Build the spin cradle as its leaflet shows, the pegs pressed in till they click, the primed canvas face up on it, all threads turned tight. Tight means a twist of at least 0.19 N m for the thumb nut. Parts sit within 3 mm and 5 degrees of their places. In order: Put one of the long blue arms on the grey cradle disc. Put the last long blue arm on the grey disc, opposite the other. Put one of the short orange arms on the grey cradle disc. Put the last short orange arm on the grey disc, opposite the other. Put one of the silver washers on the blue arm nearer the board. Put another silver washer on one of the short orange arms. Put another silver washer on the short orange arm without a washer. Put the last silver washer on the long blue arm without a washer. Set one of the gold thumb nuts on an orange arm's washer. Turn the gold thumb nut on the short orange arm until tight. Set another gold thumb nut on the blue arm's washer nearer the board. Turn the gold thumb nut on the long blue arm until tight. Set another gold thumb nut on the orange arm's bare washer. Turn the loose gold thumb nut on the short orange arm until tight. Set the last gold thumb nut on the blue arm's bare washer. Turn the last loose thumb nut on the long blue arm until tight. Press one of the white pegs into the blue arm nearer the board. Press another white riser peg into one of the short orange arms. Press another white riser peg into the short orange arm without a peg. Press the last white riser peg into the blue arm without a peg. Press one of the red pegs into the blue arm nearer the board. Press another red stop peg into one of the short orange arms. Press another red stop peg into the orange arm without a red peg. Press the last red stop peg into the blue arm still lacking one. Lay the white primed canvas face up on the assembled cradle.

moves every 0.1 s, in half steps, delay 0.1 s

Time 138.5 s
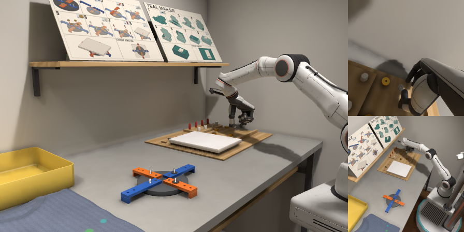C510 R588583629500600500582500558012t524543655i525591657m509562605r486557594l470556584e609502514

R497508504
R499508503
R499508503
R498508501
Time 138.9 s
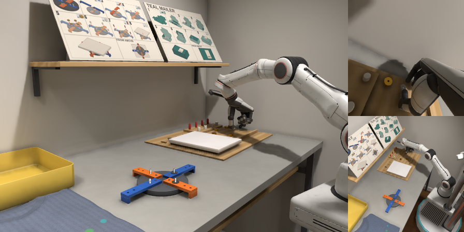C510 R587585630500600500582500558012t524543655i525591657m509562605r486557594l470556584e608504515

R500510500
R502510499
R501498497
hold
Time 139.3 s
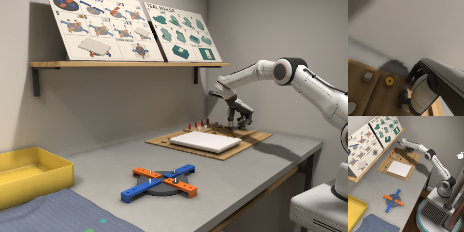C510 R587586630500600500582500558012t524543655i525590656m509562605r486557594l470556584e608505515

hold
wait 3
Rt500503500i500498501
Rt500506500i500495501
Ri500495500
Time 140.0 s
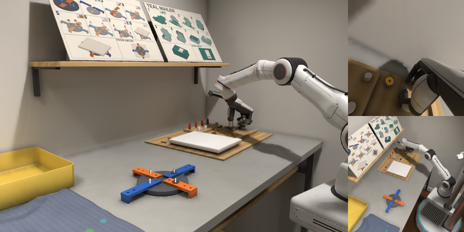C510 R587586630500600500582500558009t524546655i525589657m509562605r486557594l470556584e608504515

Ri500494500
Rt500502500i501495500
Rt500502500i500495500
Rt500499499i500499499
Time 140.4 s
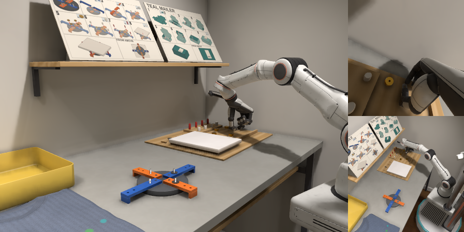C510 R587586630500600500582500558003t524549655i525583657m509562605r486557594l470556584e608504515

Rt500501498i500497498m500500498r499501498l501500499
Rt501502498i501497498m500499495r500500496l501501496
Rt501504499i501496499r500500496
Rm500500495r500500496l501501496
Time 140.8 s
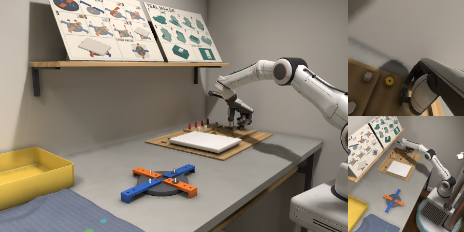C510 R587586630500600500582500558003t524548654i526583656m509561602r486557591l470556582e608505515

Rm500500495r500500496l500501497
Rt500504498m500500496r500500496l500501497
R502498499m500500496r500501496l500501497
R502492499
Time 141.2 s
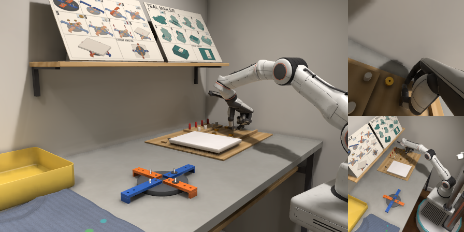C510 R587586630500600500582500558003t525548655i526583657m509561596r486557586l470558578e608504515

R502484499m500501497r499501497l500501497
R501472497t500503499i500497499m500502498r499502498
R498464496t500502499i500498499m500501500l501500500
R490452483500492500500m500500502r500501501l501499502
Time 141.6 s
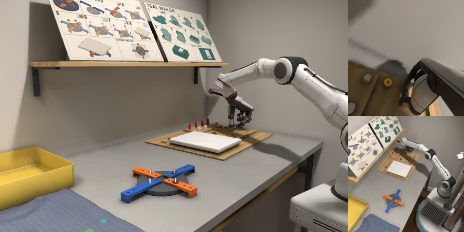C510 R587581630500600500582500558004t525548655i526583657m509563592r486559582l469559575e608503514

R481442465500484500500m500499503r500500502
R467448440500474500500r500500502
R454466422500464500500
R445476409500458500500t500503499i500497498l500499501
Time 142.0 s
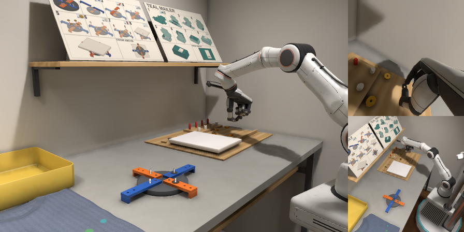C510 R581572621500600500572500570003t525548655i526583657m509562595r486559585l470558577e610493506

R441476400498454501500i501496498
R439476396498454501500t500504499m500501499r500500499l501500499
R440478398498454501500m500501498r500501498l501501498
R440480398498452501500m500501497r500501497
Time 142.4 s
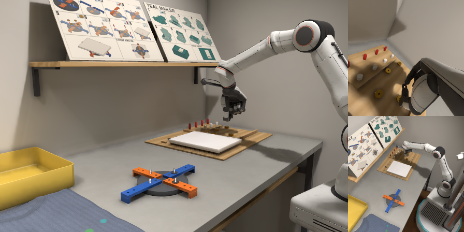C510 R566567596501600501539499592004t525548655i526583657m509563594r486559584l470558576e616473483

R438478399499452503500l500501498
R438480399497452504500
R439482396496452502500
R440484398498452501500
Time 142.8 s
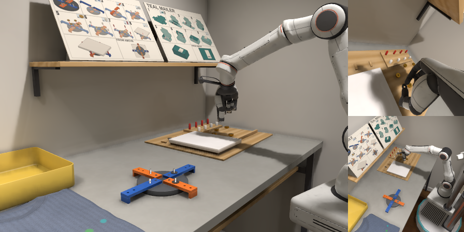C510 R552563574501600501503499600004t524548655i526583657m509563592r486560582l469559574e622466468

R437484397496452502500
R437488397496452502500
R437490397496450502500
R437494397496450502500
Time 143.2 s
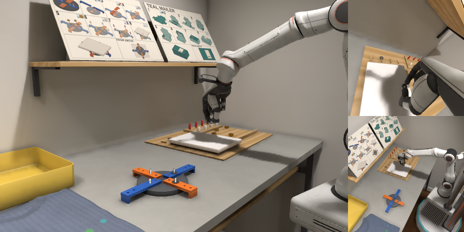C510 R539561554501600501471499596004t524548655i526583657m509563592r486560582l469559574e627464460

R436496398496450502500
R436500398496450502500
R437500395496450502500
R437504395496452502500
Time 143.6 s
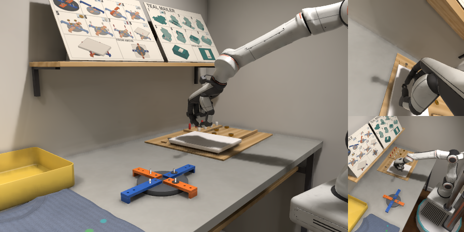C510 R523561528501600502433500574004t524548655i526583657m509563592r486560582l469559574e631462454

R436506400495452503500
R436508398495450503500
R436510398496450502500
R436512398496452502500
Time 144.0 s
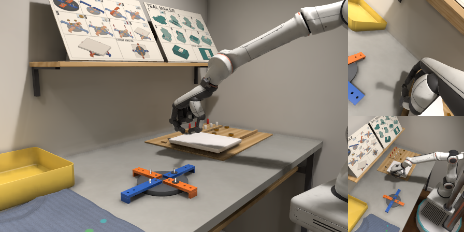C510 R509563506501600502411500545004t524548655i526583657m509563592r486560582l469559574e628463453

R436512400495452503500
R438514399495452503500
R435514396495450504500
R436514398495450503500
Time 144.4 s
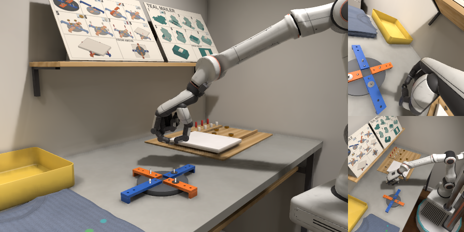C510 R495566483501600502400501509004t524548655i526583657m509563592r486560582l469559574e619464454

R436512400496452502500
R444520411496458502500
R457532429495468503500
R473538457495480503500
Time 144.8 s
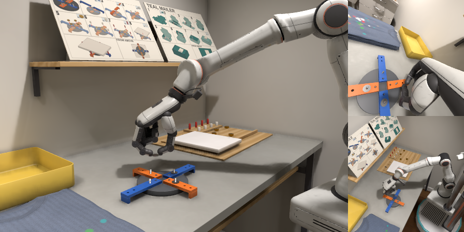C510 R483572464501600502402502478004t524548655i526583657m509563592r486560582l469559574e607469454

R487536482
R496522497497498504500
hold
Rt500503499i500497499l501500501
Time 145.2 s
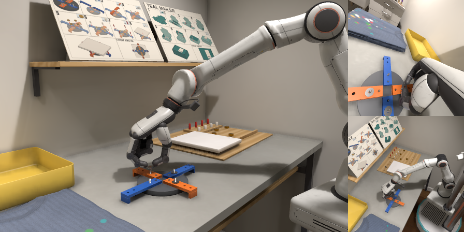C510 R481577462500600501403500474004t524548655i526583657m509563592r486560582l469559574e604470455

R500498500m500499502r500500502l501499502
Rm500499503r500499502
Rm500500503r500499502l501499502
Rm500500502r500499502
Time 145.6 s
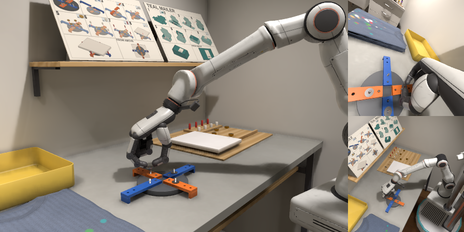C510 R481577462500600500403500474003t524548655i525583657m509562595r486559585l470557577e604470455

R503498501
hold
hold
R503496501
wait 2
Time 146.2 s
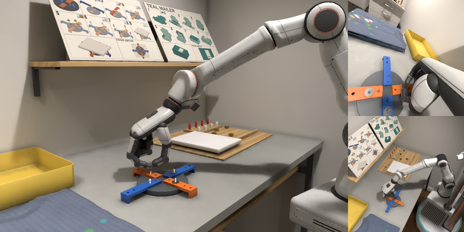C510 R481577462500600500403500474003t524548655i525583657m509562596r486558586l470557577e604470455

hold
R503500501
R504504500
R504506500
R504504500
R503504501
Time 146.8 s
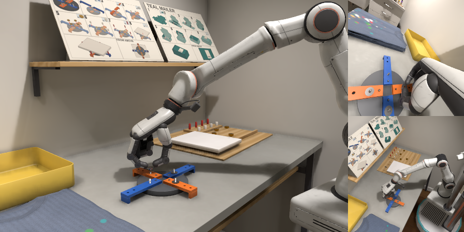C510 R481578462500600500403500474003t524548655i525583657m509562596r486558586l470557577e604470455

R503504501
R502504499
R502504499
R502506499
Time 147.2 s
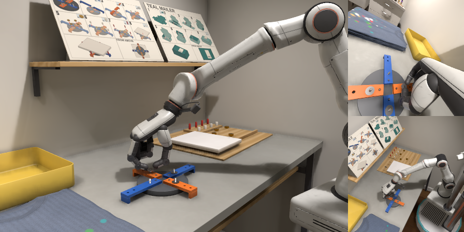C510 R481579462500600500403500474003t524548655i525583657m509562596r486558586l470557577e603470455

R504508498
R504508498
R502508499
R502508499
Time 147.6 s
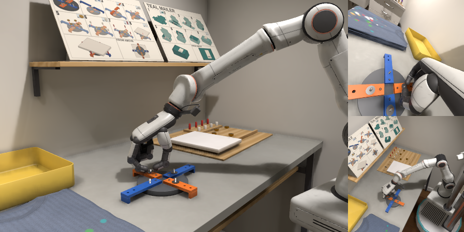C510 R481581462500600500403500474003t524548655i525583657m509562596r486558586l470557577e603471455

R503508501
R503506501
R502496499
hold
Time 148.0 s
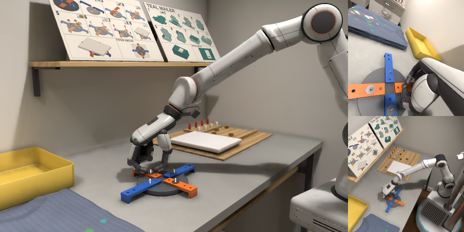C510 R481582462500600500403500474003t524548655i526582656m509562596r486558586l470557577e602471456

hold
R503498501
hold
hold
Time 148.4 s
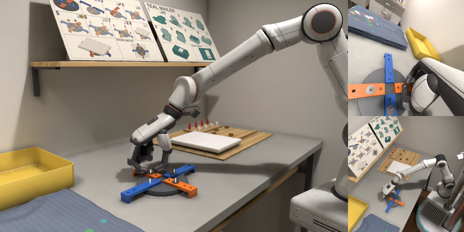C510 R481582462500600500403500474003t524548655i525583657m509562596r486558586l470557577e602471456

Rt500501499i500499499
Rt500499500i500499500
Ri500501500
Rt500498500i500502500
Rt500497500i500503500
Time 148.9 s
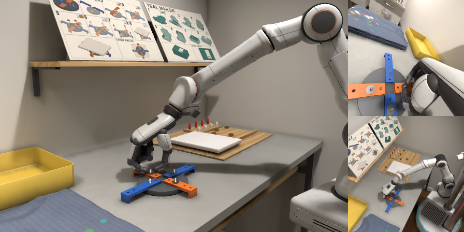C510 R481582462500600500403500474004t524548655i526583657m509562596r486558586l470557577e602471456

Rt500498500
hold
hold
Rt500498500i499504500m500500502r500500502l500500502
R502496499m500499505r500500503l500499502
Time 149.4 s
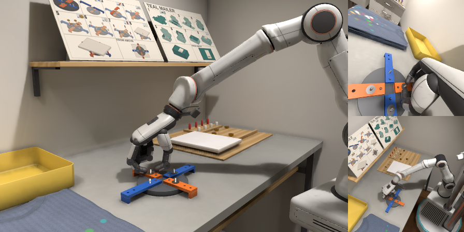C510 R481582462500600500403500474008t524545655i525586657m509562596r486558586l470557578e602471456

R502492499m500500507l500500504
R502484499t501500500m500499505r499500503l500500502
R503478501m500500503r499500503l500500502
R503476501m499500503r500500503l500500502
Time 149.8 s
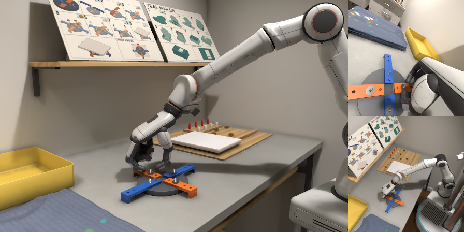C510 R481580462500600500403500474011t524544655i525589657m509561603r486558590l469557581e603471455

R503480501r500500503
Rr500499502l501500502
Rr500499502l501499501
Rl501499501
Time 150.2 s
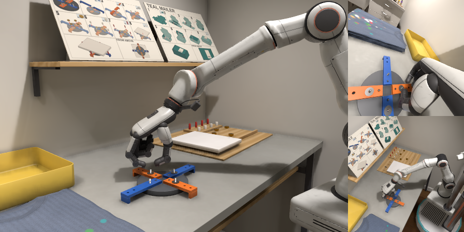C510 R481577462500600500403500474011t525544655i525590657m509561605r486557593l470556584e604470455

hold
R503490501496500500500t500496500i500503500l500500501
R503478505489502496500
R505470524485512496500
R507468552483524497500
